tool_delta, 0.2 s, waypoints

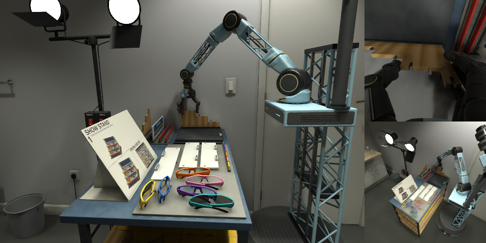R 40 298 1708, 2 99 14, -99 0 11, 109, tips 0 -64 175, 30 48 178, 0 68 177, -30 48 178. Base. Camera 452, -1 22 98, 100 3 0

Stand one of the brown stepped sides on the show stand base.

R501499506500500500485t500507501i500500500m500485501r500501500 B500500500
